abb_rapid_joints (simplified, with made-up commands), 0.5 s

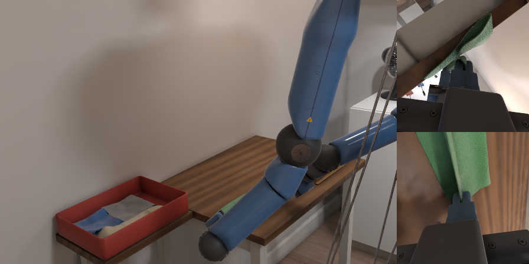R joints -49 -15 83 -47 -39 -14, 387 -25 25, 72 11 -69, 69 -1 72, 2. L joints 39 4 39 73 -85 -4, 390 191 22, 48 -83 -26, 68 17 72, 2. Torso joints 790. Base. Camera -381 1066 702, 67 -66 -33, -72 -70 -5
T_ROB_R: MoveAbsJ [-48.5,-14.8,82.5,-47.4,-39.3,-13.6], v10, fine, tool0;
T_ROB_R: g_MoveTo 1.9;
T_ROB_L: MoveAbsJ [38.7,4.4,39.5,73.3,-84.9,-4.3], v10, fine, tool0;
T_ROB_L: g_MoveTo 1.9;
Set_torso [790.0];
Set_base [0.0,0.0,0.0];

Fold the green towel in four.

T_ROB_R: MoveAbsJ [-48.6,-16.4,87.8,-44.4,-42.0,-17.4], v50, fine, tool0;
T_ROB_R: g_MoveTo 0.0;
T_ROB_L: MoveAbsJ [38.9,0.0,50.6,72.8,-86.8,2.0], v100, fine, tool0;
T_ROB_L: g_MoveTo 0.0;
Set_torso [771.0];
Set_base [0.0,0.1,0.0];
